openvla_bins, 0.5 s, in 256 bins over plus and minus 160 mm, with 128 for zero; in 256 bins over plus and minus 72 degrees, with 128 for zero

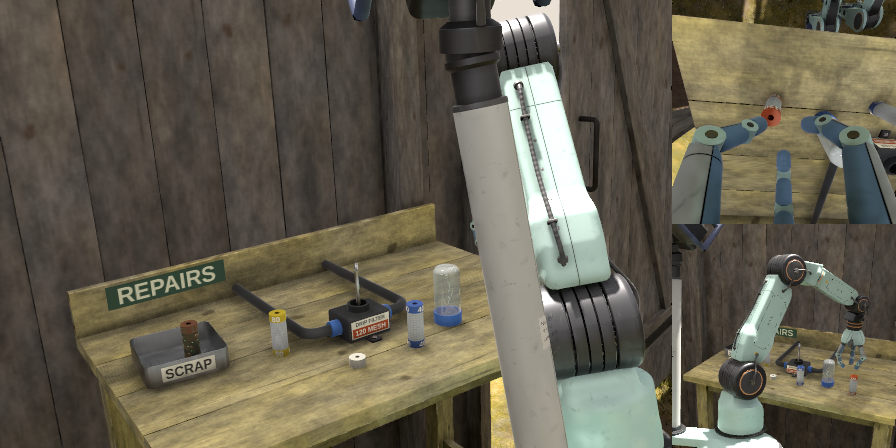R 312 54 1431, 7 96 27, -99 9 -8, 45, tips 0 -30 146, 26 15 146, -27 15 147. Base. Camera 1426, -7 -96 -28

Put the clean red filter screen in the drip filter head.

143 132 133 129 137 130 81 128 128 128 128 128 128 128 128 128 128 128 128
